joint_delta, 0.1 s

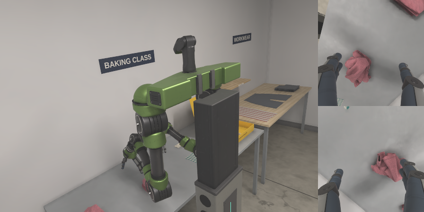R joints -13 2 119 -26 -89 -144, 497 -175 220, 0 0 -100, -87 50 0, 126, tips 0 -75 146, 12 74 147, -12 74 147. L joints -20 -5 126 -27 -90 -143, 444 142 221, 0 0 -100, 91 41 0, 126, tips 0 75 146, 12 -74 147, -12 -74 146. Torso joints 737. Base. Camera -598 764 1040, 71 -62 -32, -68 -72 -10

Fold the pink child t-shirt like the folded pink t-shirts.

R463530413461518587500t500500500i500500500m500500500 L462470478477526568500t500499500i500500500 B500500500
